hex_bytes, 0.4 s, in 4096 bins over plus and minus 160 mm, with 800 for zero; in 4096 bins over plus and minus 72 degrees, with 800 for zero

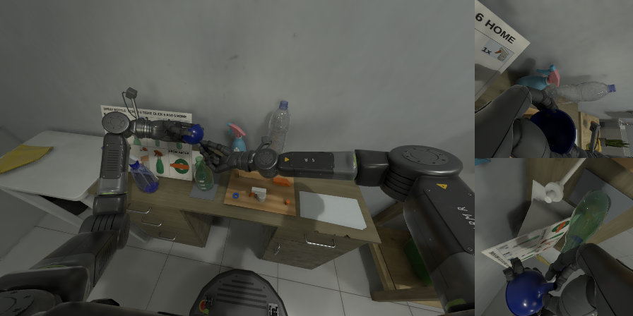R -114 362 393, -86 -40 33, -36 92 17, 13, tips 14 32 124, 24 64 125, 6 55 123, -10 42 57, -22 41 52. L -147 331 429, 94 2 -33, -27 -52 -81, 63, tips 15 -7 125, 23 -84 125, 6 -87 125, -10 -42 56, -22 -42 51. Base. Head 7 44. Camera 611, 0 73 68, 100 1 0

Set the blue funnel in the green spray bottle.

80080080080080080096D8037A480080084980180D8918128017F18567FE7F3833800800800800800800802800800800800800800800800800800800800800800800800800800800800
